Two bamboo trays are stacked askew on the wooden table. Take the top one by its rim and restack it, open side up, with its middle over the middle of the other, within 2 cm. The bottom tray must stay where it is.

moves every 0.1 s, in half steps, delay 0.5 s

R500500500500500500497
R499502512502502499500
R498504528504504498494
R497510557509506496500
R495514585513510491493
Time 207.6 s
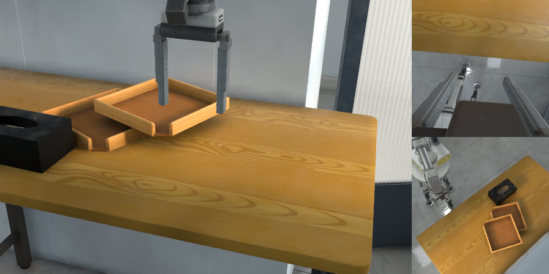C528 R491584424500600500595500470080e447486360

R492520605515514490500
R489524613518514491493
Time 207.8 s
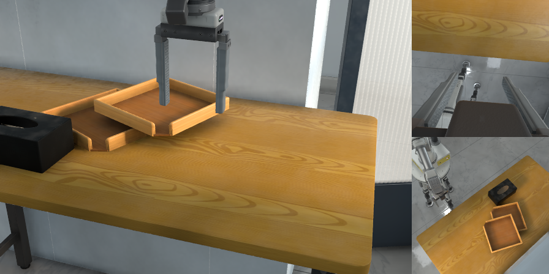C528 R491584424500600500595500469077e447486360

R488526611518514491500
R490528610518514491493
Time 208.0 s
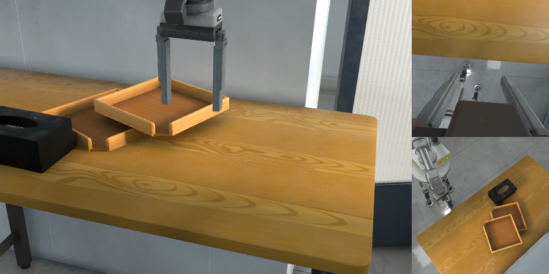C528 R491584428501600502595500468071e447486361

R490530610517516489500
R491534607517516489493
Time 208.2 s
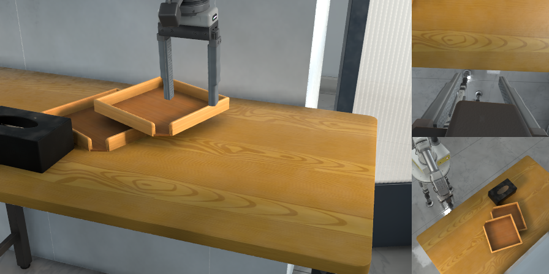C528 R490586438504600507593498464064e448488364

R489536608519514488500
R494540604520514490497
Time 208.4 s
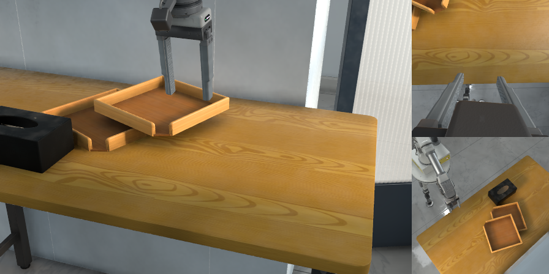C528 R489589449508599512591498459057e449491370

R495542603520514490500
R497548602517514489500
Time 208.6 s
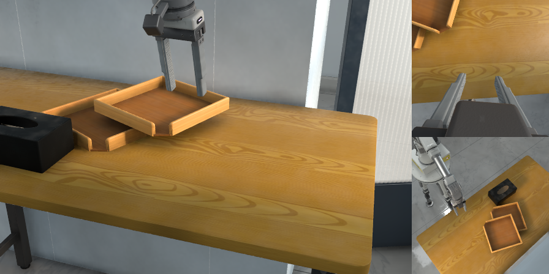C528 R488591460512598518589498454050e449494376

R503550597517514489500
R508554588515514490500
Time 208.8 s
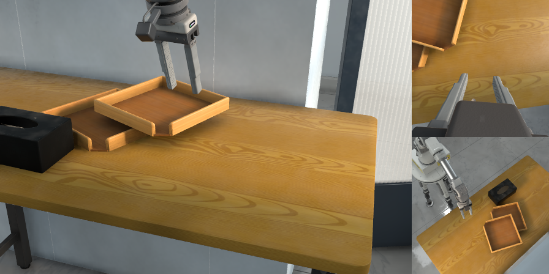C528 R487596474518596524585497448043e447501386

R512546568514512493500
R511536544511506495500
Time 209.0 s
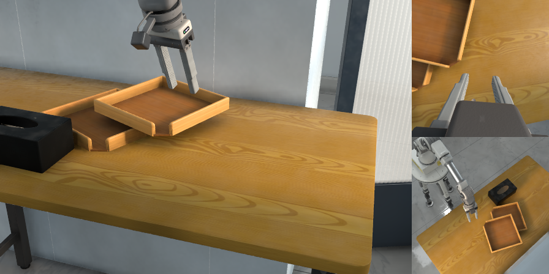C528 R486600485522593529583498444040e445506393

R509520522507504496500
hold
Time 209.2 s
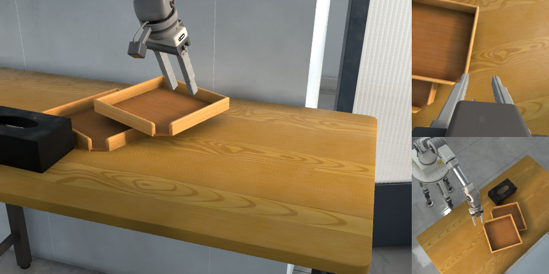C528 R485604493526591532580498440040e444510397

hold
hold
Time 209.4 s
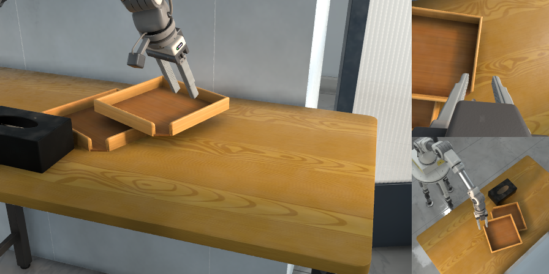C528 R486610502530589535577499437040e442518404

hold
R505512506
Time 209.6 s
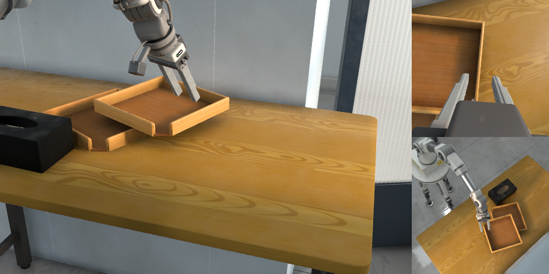C528 R487613505532587537576500435040e441523407

R511524513
R516544519
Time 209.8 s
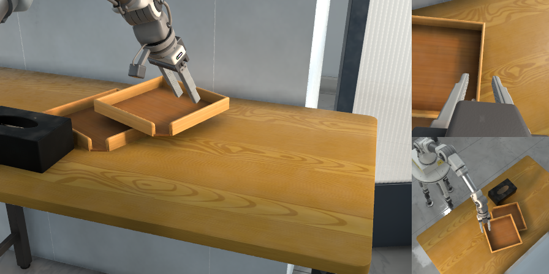C528 R487613506533587538576500434040e441524408

R518550522
R518552522
R516542519
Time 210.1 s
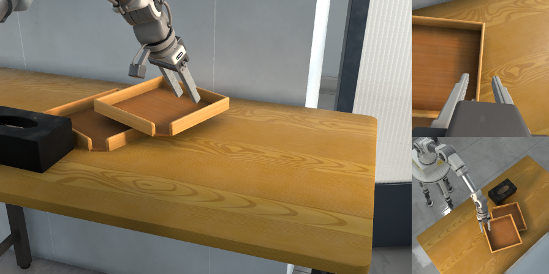C528 R487613506533587538576500434040e441524408

R512530514
R506518508
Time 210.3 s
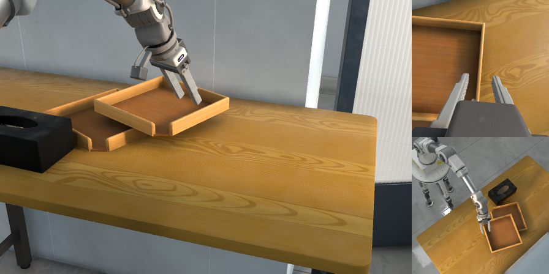C528 R488616507533587538575500434040e441527409

R502508504
hold
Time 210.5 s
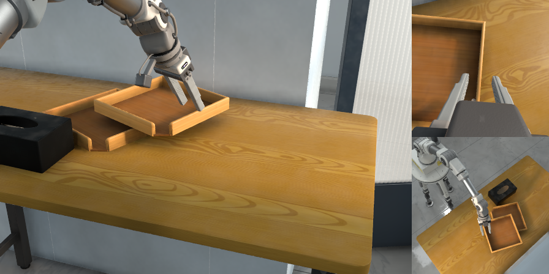C528 R490621509533587538575500434040e443532411

hold
R500500500500500500460
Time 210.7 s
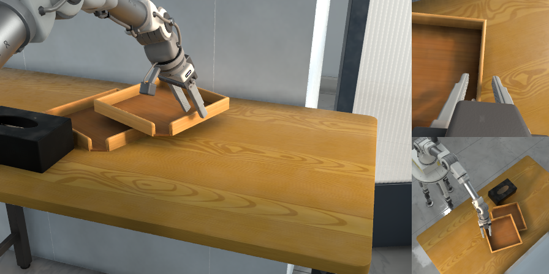C528 R492626512533587538575500434040e445539414

hold
hold
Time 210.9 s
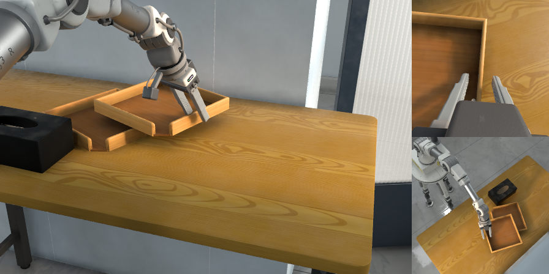C528 R493628512533587538575500434040e445540414

hold
hold
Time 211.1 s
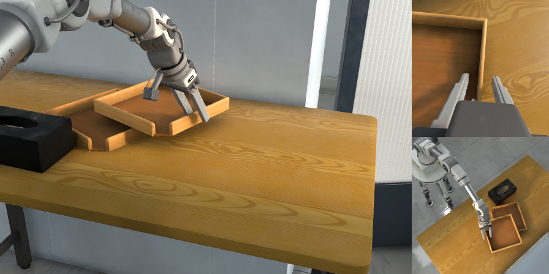C528 R493628513533587538576500434040e445541414

hold
hold
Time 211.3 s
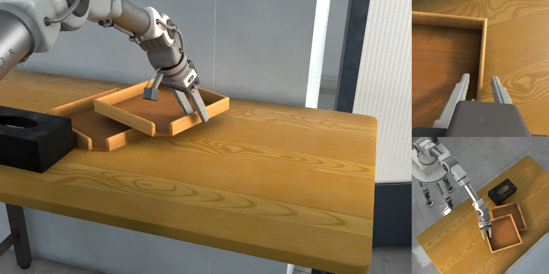C528 R493628513533587538576500434030e445541414

hold
R500494500
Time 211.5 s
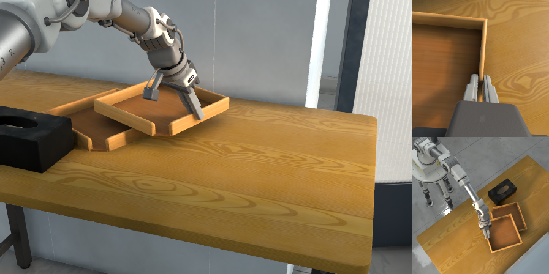C528 R493628513533587538576500434007e445541414

R500486500
R500472500
R501464502
R501468502
R500480500
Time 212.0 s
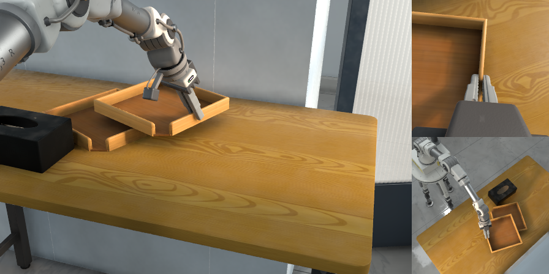C528 R493628513533587538575500434007e445541414

R498488501
hold
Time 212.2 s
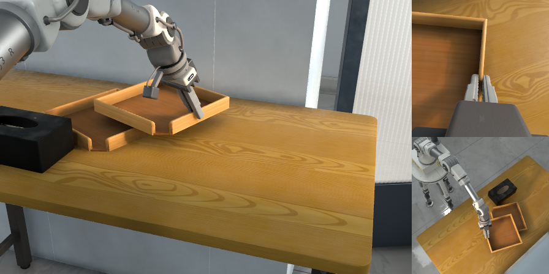C528 R493627513533587537576499434007e445540414

hold
hold
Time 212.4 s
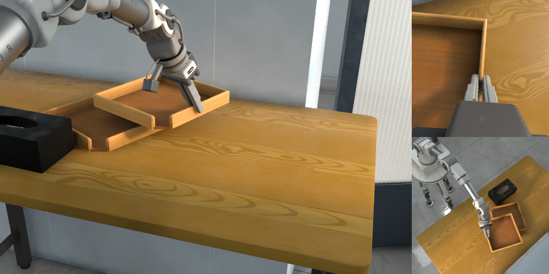C528 R493622513533587537576499435007e445538413

R488498499
R473498495
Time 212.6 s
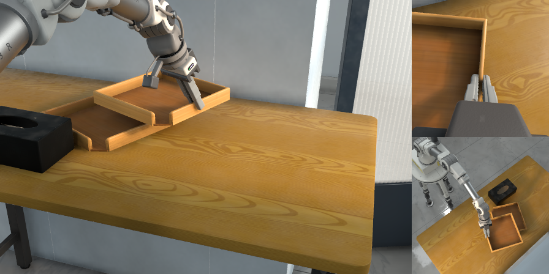C528 R493621513533587537576499434007e445537413

R450498494503502501500
R435498490503504501500
R420498491501504502500
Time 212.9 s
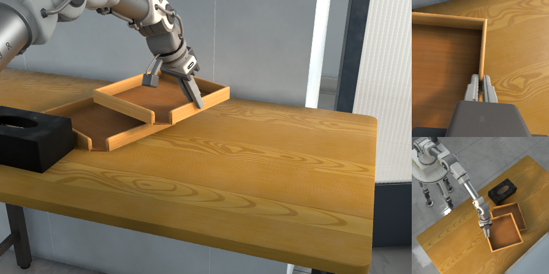C528 R493621513533587537576499434007e445537413

R417500490501504502500
R415502491501504502500
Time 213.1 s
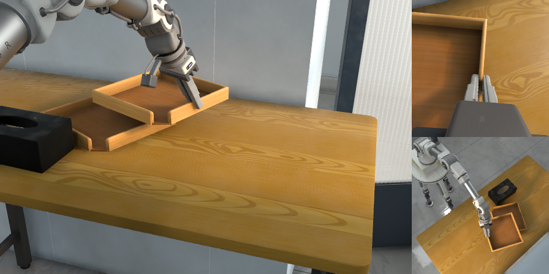C528 R491621513533587537576499434007e444537413

R417504490501504502500
R431512492
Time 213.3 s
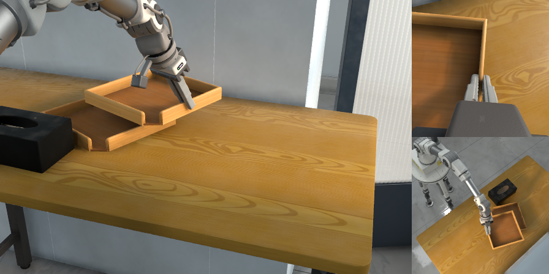C528 R486621512534586538575500434007e441534413

R445524494501502502500
R470528495
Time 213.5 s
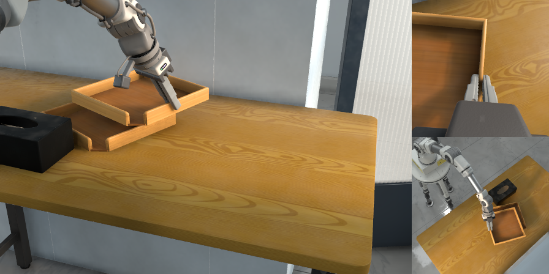C528 R475621510534586537574500432007e432530412

R486522498
R500516500
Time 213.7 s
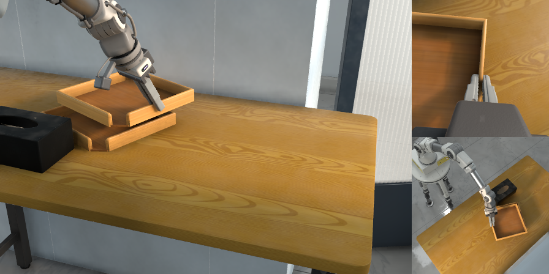C528 R467621509535586536572500431007e426528412

R499510503
R500506500
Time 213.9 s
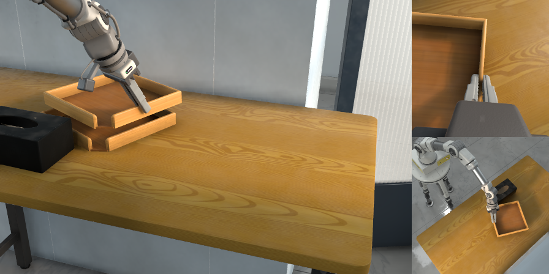C528 R462623509535587536572500431007e424528412

hold
hold
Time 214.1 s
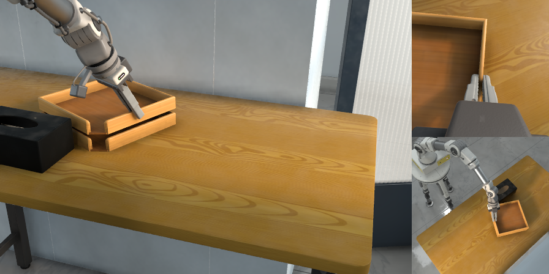C528 R459626508535587536572499430007e421529412

R500502500499500498519
hold
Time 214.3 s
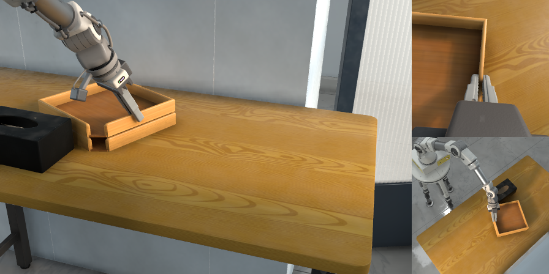C528 R459627508535587536572500430007e421530413

R500502500500500500500
hold
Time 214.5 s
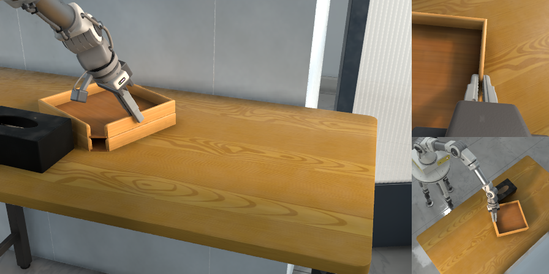C528 R459628508535587536572501430007e421530413

R498494496
R492484493
R486464485
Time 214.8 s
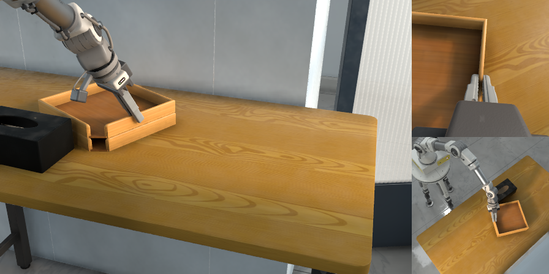C528 R459628508535587536572500430011e421530413

R478444478
R471430470500500500522
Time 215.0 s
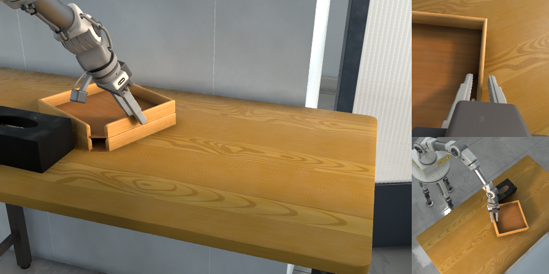C528 R459628508535587536572500430026e421531413

R465424466
R456428457500500500540
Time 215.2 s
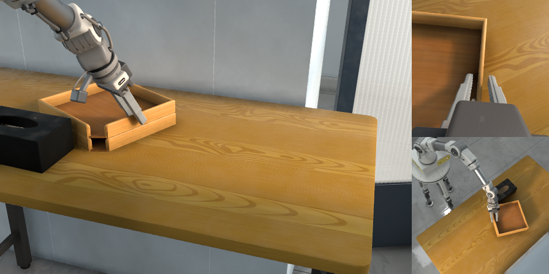C528 R459628508535587536572500430026e421530413

R446436444
R439452436497500499523
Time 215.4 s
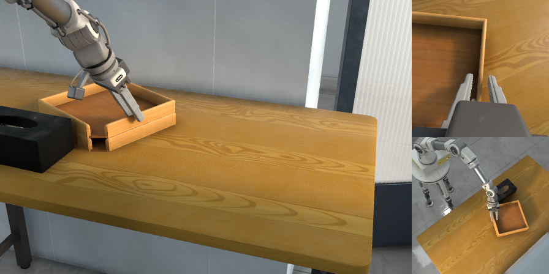C528 R458625507535587536572500431026e419527411

R437468437
R449482447e474462457
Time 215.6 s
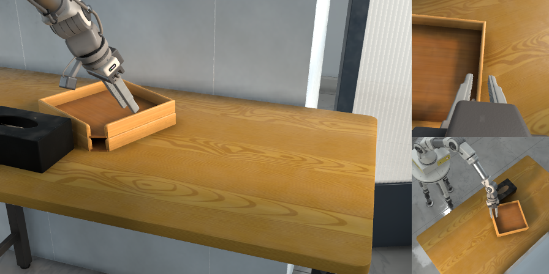C528 R454616503535586537572500431035e416517405

R466492463500502500500
R481498480
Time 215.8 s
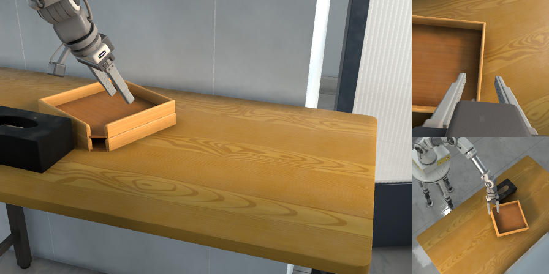C528 R449608498535586537572501431064e412510400

R489500492
hold
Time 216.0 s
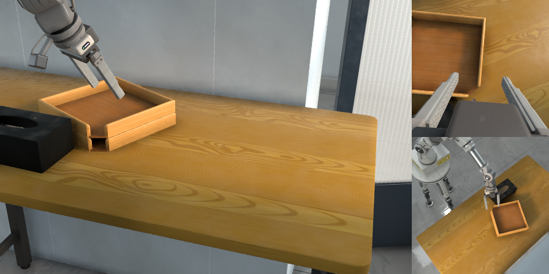C528 R445604493535586537572500431080e410507396

hold
hold
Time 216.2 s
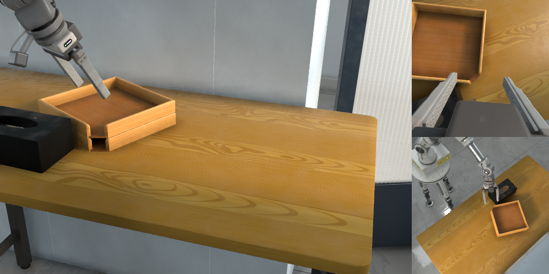C528 R439602487535586536572500431080e407503392

hold
hold
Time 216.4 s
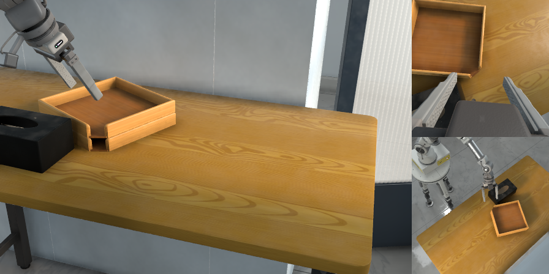C528 R437602485535586536572500430080e406502390

hold
hold
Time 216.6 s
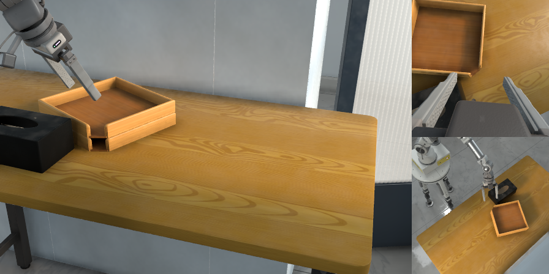C528 R436602484535586536572500430080e405501389

hold
hold
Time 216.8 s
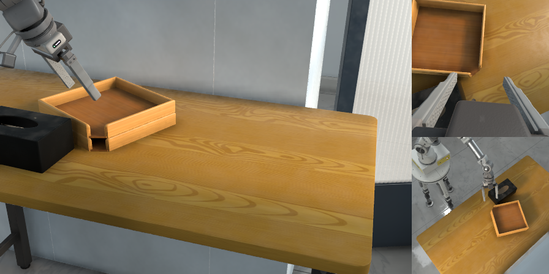C528 R436602484535586536572500430080e405501389

hold
hold
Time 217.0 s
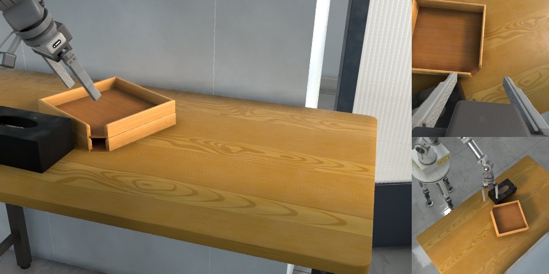C528 R436602484535586536572500430080e405501390

hold
hold
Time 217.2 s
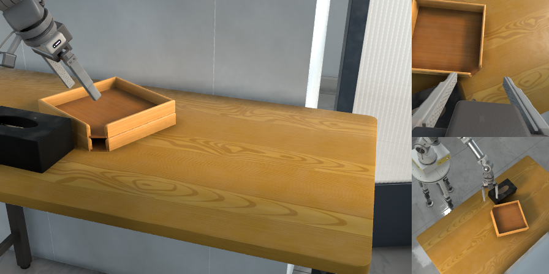C528 R436602484535586536572500430080e405502390

done
